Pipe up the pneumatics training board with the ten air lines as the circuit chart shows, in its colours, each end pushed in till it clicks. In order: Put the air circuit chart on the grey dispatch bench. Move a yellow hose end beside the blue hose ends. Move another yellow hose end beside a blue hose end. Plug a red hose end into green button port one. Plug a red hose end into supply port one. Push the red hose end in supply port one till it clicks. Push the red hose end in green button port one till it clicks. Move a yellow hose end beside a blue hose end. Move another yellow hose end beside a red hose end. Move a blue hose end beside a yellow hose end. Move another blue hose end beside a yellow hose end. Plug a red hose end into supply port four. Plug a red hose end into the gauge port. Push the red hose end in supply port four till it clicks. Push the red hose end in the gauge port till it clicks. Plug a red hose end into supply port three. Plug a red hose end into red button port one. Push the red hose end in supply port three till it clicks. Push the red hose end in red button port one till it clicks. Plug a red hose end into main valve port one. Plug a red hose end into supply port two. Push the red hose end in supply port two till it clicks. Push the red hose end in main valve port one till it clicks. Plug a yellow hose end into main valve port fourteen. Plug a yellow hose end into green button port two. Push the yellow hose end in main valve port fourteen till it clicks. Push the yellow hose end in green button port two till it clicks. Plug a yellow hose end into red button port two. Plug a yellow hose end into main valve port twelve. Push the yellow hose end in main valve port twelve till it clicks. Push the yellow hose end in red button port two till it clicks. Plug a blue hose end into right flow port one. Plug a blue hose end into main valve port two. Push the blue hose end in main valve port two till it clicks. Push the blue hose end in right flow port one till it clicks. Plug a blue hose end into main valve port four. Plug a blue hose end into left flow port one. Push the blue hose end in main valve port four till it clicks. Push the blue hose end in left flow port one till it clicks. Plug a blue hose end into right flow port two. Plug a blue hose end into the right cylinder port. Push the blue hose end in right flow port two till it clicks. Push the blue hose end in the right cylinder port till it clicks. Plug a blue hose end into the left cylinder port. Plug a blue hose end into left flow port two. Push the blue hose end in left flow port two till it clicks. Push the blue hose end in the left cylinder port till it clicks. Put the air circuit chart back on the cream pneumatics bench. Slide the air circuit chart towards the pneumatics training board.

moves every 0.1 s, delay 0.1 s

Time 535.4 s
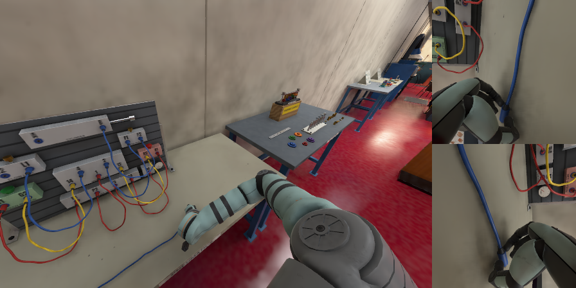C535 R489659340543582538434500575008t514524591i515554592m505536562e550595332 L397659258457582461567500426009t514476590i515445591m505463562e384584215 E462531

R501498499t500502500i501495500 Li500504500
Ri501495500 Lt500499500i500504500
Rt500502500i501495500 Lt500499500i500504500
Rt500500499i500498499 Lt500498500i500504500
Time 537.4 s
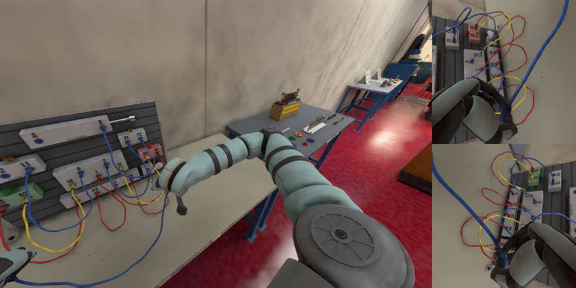C535 R464604334514582555401512506003t515527590i515548592m505538553e546560343 L393606275446584498487489401003t515472590i517452592m505462553e376541196 E462531

R478449494497479497500 L496452515497524499500
R478450494497479497500 L496452515497524499500
R480453494498480498500 L496455514497522499500
R482459495498482498500 L496460512497519500500
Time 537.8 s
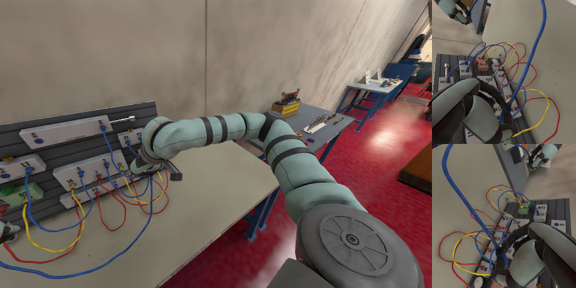C535 R452580331498584554406517471003t514527590i517547592m505538553e542545343 L391584283449585515449484415003t515472590i517452592m505462553e380529189 E462531

R487469496498487499500 L498470509498515500500e503491504
R493480498499492500500 L499480506499510500500e502494504
R497490499500496500500 L500489503e501497503
R500496499t502506498i500494497 L501495500500501500500
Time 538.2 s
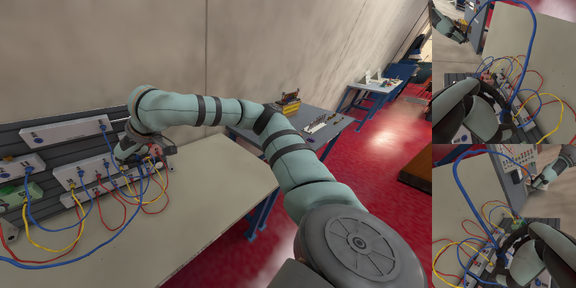C535 R448571330492585551411517458003t514527590i517547592m505538553e539541342 L391575286452585521437483425003t515472590i517452592m505462553e381526189 E462531

Rt502504499i499496498
Rm500499501 L501499499
hold
hold
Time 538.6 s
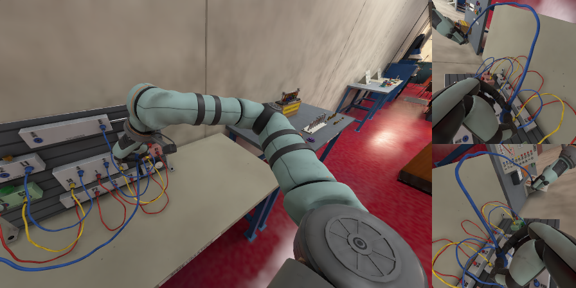C535 R448570330492585552411517457003t516527591i515547592m505537554e538541342 L391574286452585521436483425003t515472590i517451592m505462553e381525189 E462531

hold
L501499499
Lt501495498i499506497
L501499499t501497499i499504498
L501499500m500500501
